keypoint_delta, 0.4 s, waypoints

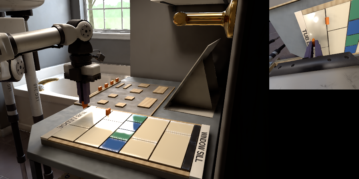R -169 246 663, 0 100 0, 92 0 -39, 8. Base. Camera 339, 0 30 95, 100 0 0

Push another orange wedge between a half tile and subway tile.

R510506406507500496493500502 B500500500
